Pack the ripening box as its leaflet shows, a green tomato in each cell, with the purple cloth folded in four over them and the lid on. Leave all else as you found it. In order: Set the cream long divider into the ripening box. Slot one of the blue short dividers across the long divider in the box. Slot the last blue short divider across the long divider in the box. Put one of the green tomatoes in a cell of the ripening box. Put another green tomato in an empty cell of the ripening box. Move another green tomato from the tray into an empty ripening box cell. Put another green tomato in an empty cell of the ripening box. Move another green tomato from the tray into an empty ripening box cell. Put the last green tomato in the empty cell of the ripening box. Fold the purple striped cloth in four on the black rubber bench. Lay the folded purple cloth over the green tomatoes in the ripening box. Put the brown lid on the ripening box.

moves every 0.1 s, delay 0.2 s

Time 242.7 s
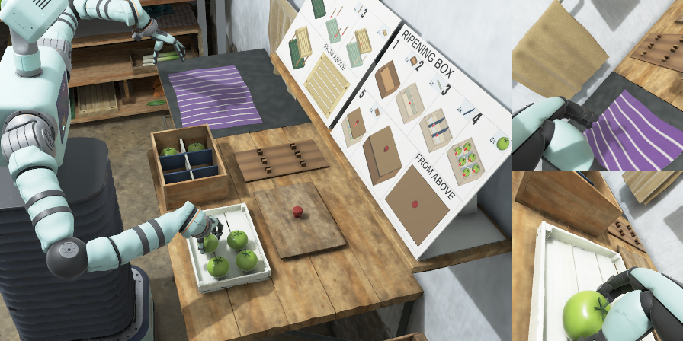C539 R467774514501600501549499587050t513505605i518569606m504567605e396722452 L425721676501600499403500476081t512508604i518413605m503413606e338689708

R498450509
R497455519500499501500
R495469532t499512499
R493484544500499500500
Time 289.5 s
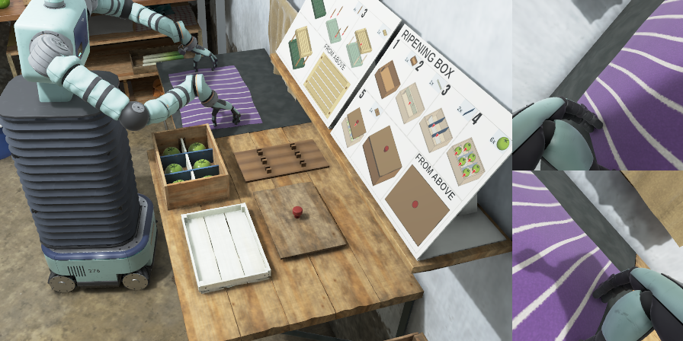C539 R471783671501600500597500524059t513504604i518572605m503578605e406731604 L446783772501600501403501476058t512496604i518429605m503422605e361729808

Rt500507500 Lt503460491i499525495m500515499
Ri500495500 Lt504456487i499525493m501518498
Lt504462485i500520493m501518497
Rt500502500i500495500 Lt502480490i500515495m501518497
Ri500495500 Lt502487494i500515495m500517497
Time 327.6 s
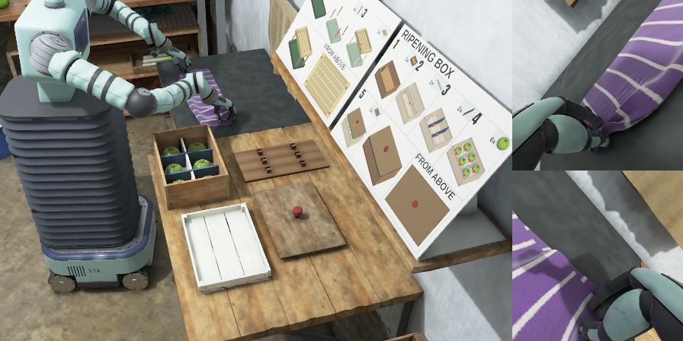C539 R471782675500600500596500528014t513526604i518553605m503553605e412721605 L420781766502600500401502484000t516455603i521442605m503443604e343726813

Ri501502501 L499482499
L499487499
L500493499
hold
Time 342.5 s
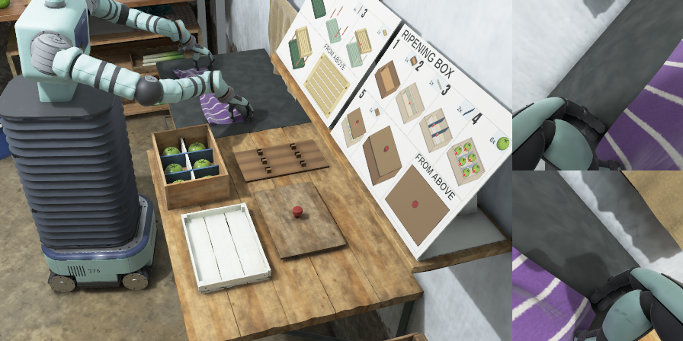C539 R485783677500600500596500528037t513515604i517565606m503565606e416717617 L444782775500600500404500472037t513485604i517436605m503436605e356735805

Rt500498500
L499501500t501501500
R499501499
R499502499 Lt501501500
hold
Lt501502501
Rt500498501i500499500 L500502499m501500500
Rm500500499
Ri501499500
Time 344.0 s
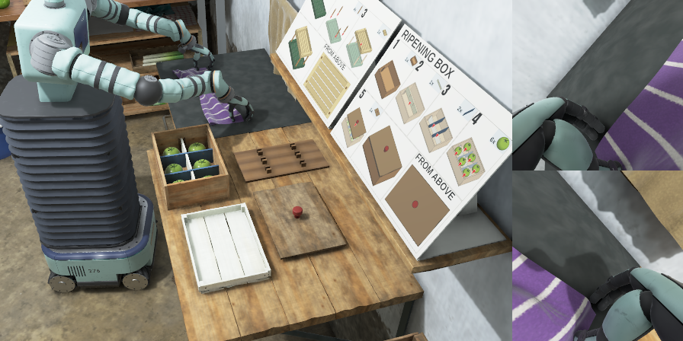C539 R485783677499600500596501527036t513515605i518563606m503564605e416717617 L444782775499600500404499472037t512486605i517436605m503436605e357735805

Rt500505500i500493500m500494500 Lt500495500i500504500m500505500
Rt500505500i500494500m500495500 Lt500495500i500504500m500505500
Rt500506500i500494500m500495500 L500502500t500494500i500504500m500505500
Rt500502500i500493500m500494500 Lt501498499i500504500m500505500
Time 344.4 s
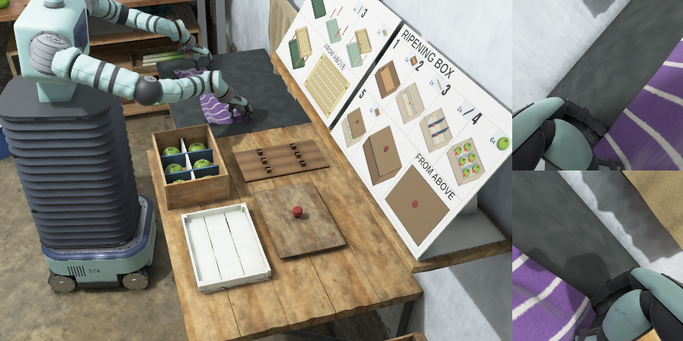C539 R484783677499600500596501527027t512517605i518555606m504557605e416717617 L444782775499600500404499472029t512484605i517442605m503443605e357736805

Ri500493500m500495500 Li500504500m500505500
Ri500493500m500494500 Li500504500m500505500
R500503499i500493499m500494499 L500501500t500499500i500505500m500505500
Ri500492499m500494500 Li500505500m500505500
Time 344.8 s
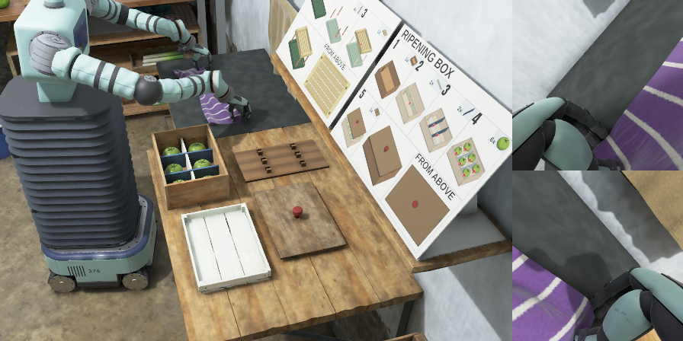C539 R485782677499600500596501527021t512516605i518548606m504551606e416717617 L444782775499600500404499472025t512485604i517446605m503449605e357736805

Ri500492498m500495500 L499502500i500506500m500505500
Rm500495500 Li500507500m500505500
Ri500496499m500494500 Li500508499m500505500
R500502499m500494500 Li500509499m500506500
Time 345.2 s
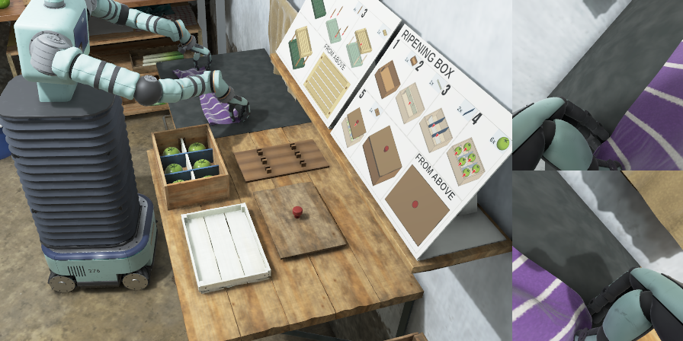C539 R485783678499600500596501527014t512516605i518540605m504544606e416717617 L444782775500600500404500472021t512485605i518448607m503455606e357736805

Rt500507500i500502501m500498500 Li500510498m500506500
Rt502523495i498491496m500495497 Li500511498
Rt504538486i497482490m501490494 Li500511497
Rt506547477i497475484m501487492 L498502498t501488498i499511496m501503498
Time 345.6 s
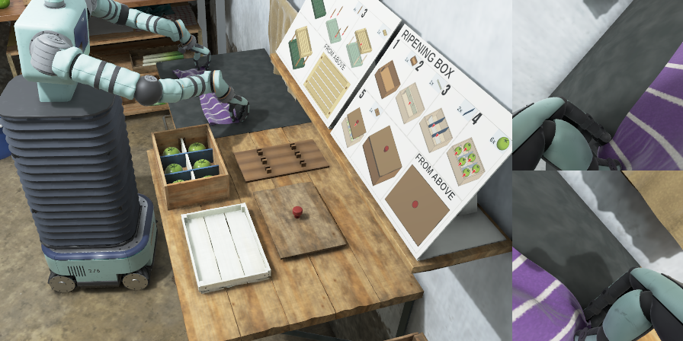C539 R484783678499600500596501527010t512517605i517539604m503539605e416717617 L444782775501600500404501472015t512484604i518452607m503461606e356736805

R500502499 Lt503474493i498517492m501508495
Ri497477484 L499502499t505461484i497522487m502513492
Rt506538478m501492495 Lt505463482i497521487m501511493
R500503499t506539478
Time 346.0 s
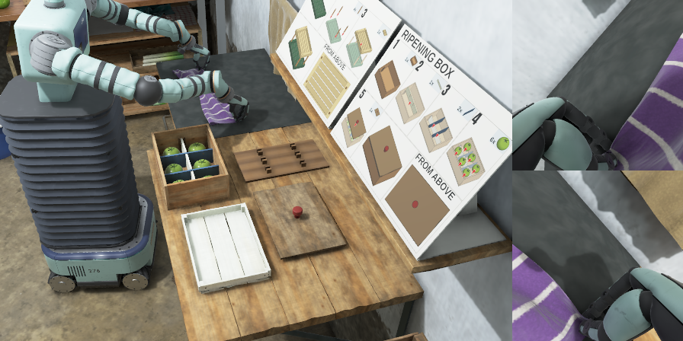C539 R485783677500600500596500528000t512527604i517535603m504534602e416717617 L444783775500600500404500472000t512476603i517464603m504464604e356736805

Lt506463481i497521486
Lt506462480i496522484m501511492
Rm501491495 Lt506462480
Rt506539478 Lt506461480
hold
Li496522484
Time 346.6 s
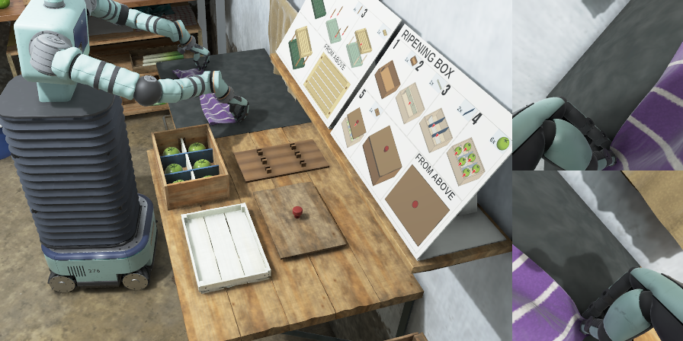C539 R484783677500600500596500528000t512528604i517535603m504534603e416717617 L444783775500600500404500472000t512474603i518463604m504464605e357736805

R500499499 L500498501t506462479
R500493499 L500492501
R500486499 L500484500
R499479498 L499478499
R497479498 L498479498
R498484499 L498484499
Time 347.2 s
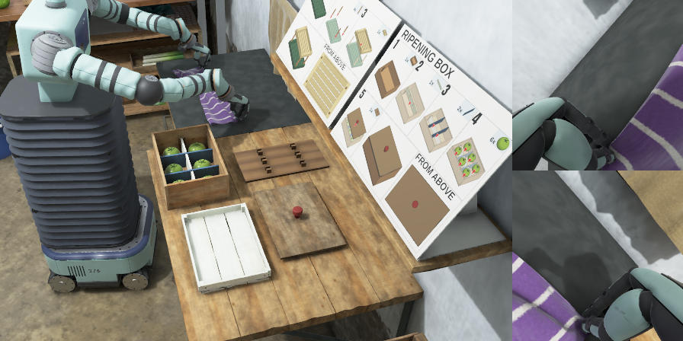C539 R485779678500600500596501527000t512529604i517536603m504535603e416714615 L444779775500600500404500472000t513473603i518463604m504464604e357733807

R499491499 L499491499
L500496500
hold
hold
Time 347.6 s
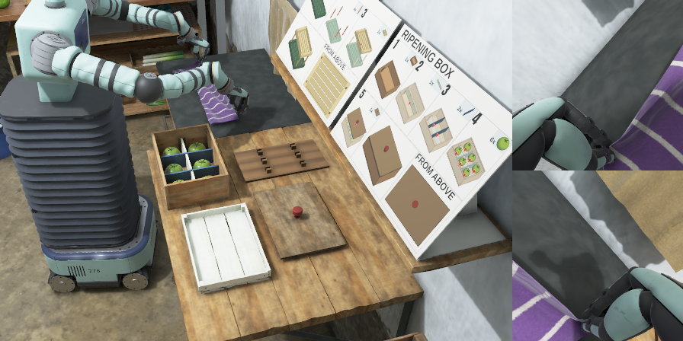C539 R485774677500600500596500527000t512530604i517536603m504535604e417712614 L444773775500600500404500472000t513473603i518463604m504464604e357732808

R499498499
hold
hold
hold
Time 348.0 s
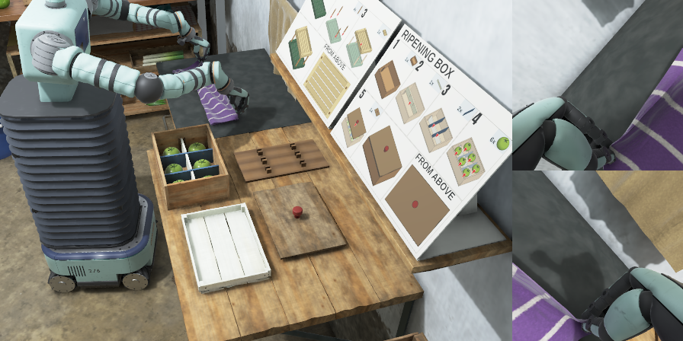C539 R485774677500600500596500527000t512530604i517536603m504535604e417712614 L444773775500600500404500472000t513473603i518463604m504464604e357732808

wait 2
R492489496 L497488498
R486480493 L495477497
R483473491 L493469497
R481469491 L493466496
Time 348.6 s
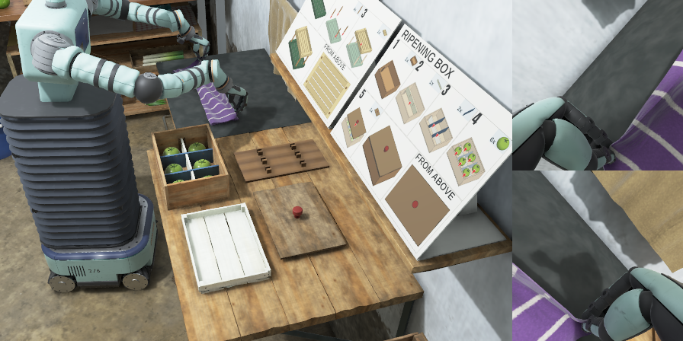C539 R482770676500600500596500527000t512530604i517536603m504535604e416710610 L443769775500600500404500472000t513473603i518463604m504464604e358729809

R480467491e498480480 L494464497
R481467491e498479482 L496464498
R485466492e498479486 L498464499
R489464494 L499463499
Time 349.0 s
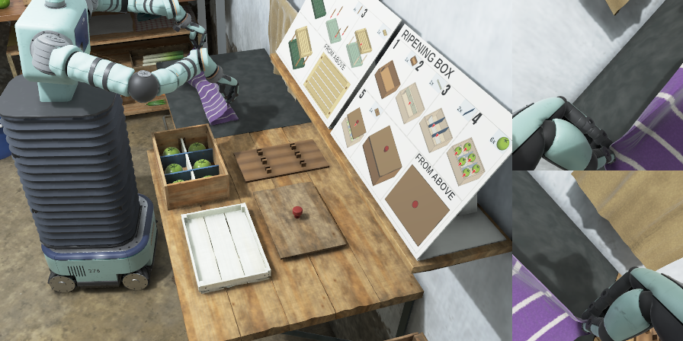C539 R474756673500600500596500528000t512530604i517536603m504535604e415702601 L441754774500600500404500472000t513473603i518463604m504464604e359722812

R494462496500499500500 L501463500
R498462497 L503464501
R502461499 L505464501
R505461500i496478485 L506464502
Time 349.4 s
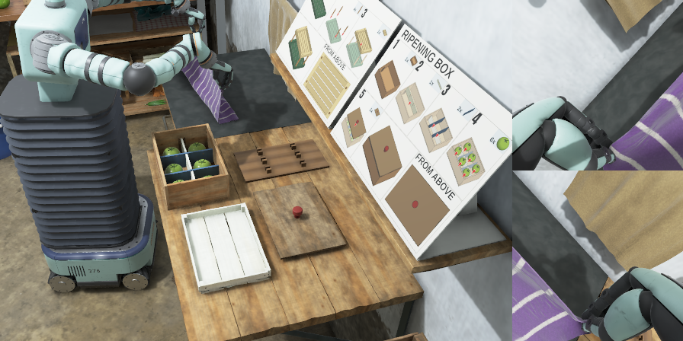C539 R471741671500600500596499528000t512530604i517535603m504535604e415693597 L442739774500600500404500472000t513473603i518463604m504464604e363712814

R508462501 L508465503
R510463501 L510466503
R513464502 L513467504e517489495
R515466503 L515468505e520491492
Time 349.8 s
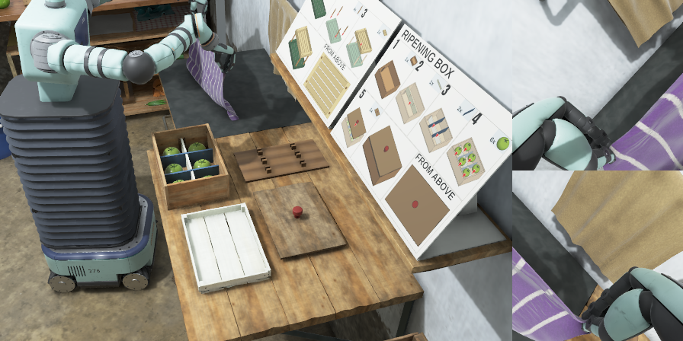C539 R475725672500600500596500528000t512530604i517535603m504535604e416685600 L446724775500600500404500472000t513473603i518463604m504464604e368703814

R517468504 L517470505
R518470504 L517471505
R515477503 L513478504
R510483501 L509485503
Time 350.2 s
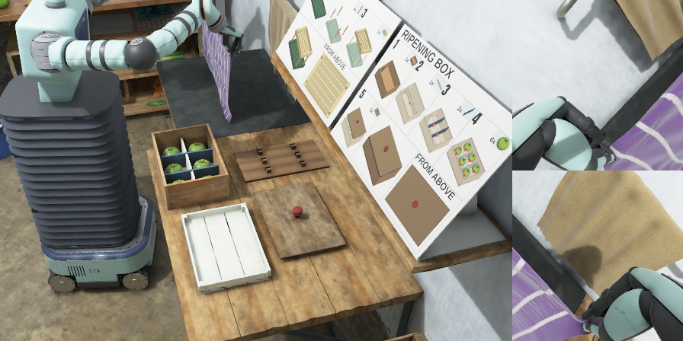C539 R483711675500600500596500528000t512530604i517535603m504535604e417679607 L453711777499600500404499472000t513473603i518463604m504464604e376698811

R505490500 L505492502
hold
L499499499
hold
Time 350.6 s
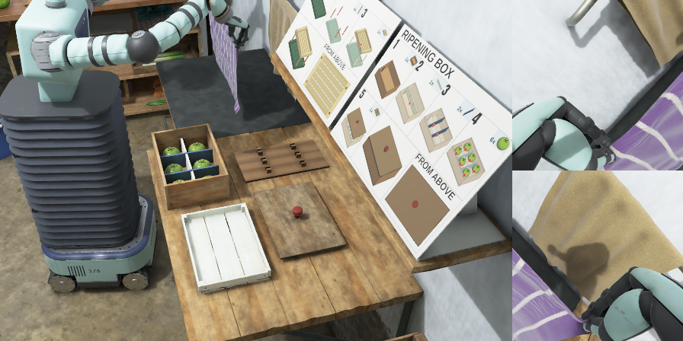C539 R486707676500600500596500528000t512530604i517535603m504535604e418677611 L456707778500600500404500472000t513473603i518463604m504464604e379697809

hold
hold
hold
hold
